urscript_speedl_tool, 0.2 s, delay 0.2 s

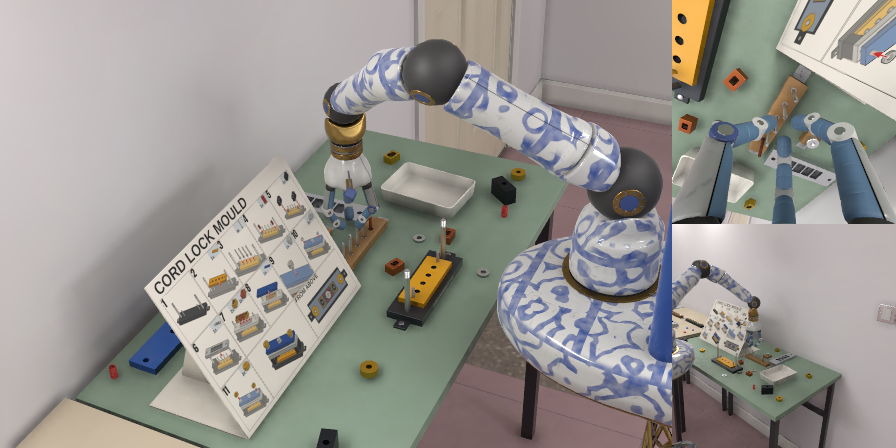R -31 1110 1596, 0 100 0, -89 -1 46, 21, tips 0 -18 146, 16 9 146, -16 9 146. Base. Camera 1209, -3 57 82, 100 5 0

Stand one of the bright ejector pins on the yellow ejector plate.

speedl(in_tool([0.008, 0.003, 0.054, 0.00, 0.00, 0.00]), a=5)
rq_move(215)
set_thumb([0.000, 0.000, 0.000])
set_index([0.000, 0.000, 0.000])
set_middle([0.000, 0.000, 0.000])
set_base([0.000, 0.000, 0.00])
